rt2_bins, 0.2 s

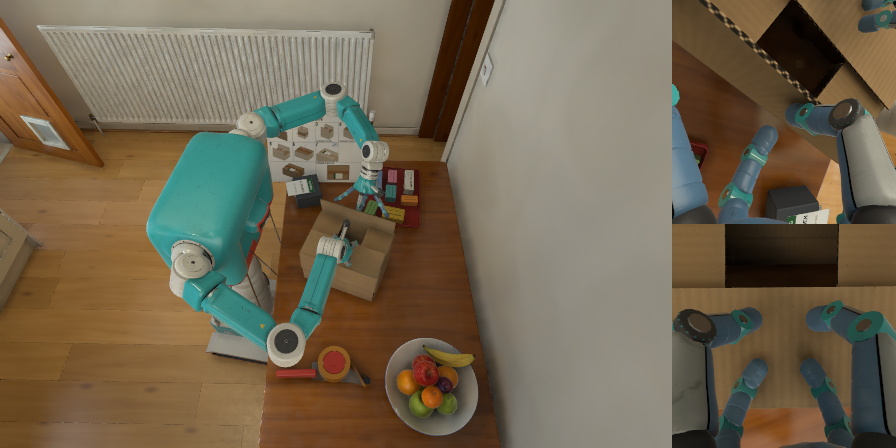R 415 -7 983, 11 52 -85, 57 -73 -37, 42, tips 0 -29 123, 29 0 123, 0 27 122, -27 0 122. L 446 136 1032, -11 -46 -88, -18 -86 48, 13, tips 0 11 121, 96 0 109, 0 -16 123, -90 0 114. Base. Camera 491 -665 2129, -9 55 -83, 98 17 1

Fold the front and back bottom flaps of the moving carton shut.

0 128 128 128 128 128 128 164 128 128 128 128 128 128 128 129 128 127 128 129 125 113 123 128 128 128 214 128 130 129 128 128 128 128 128 128 128 128 128 128 128 128
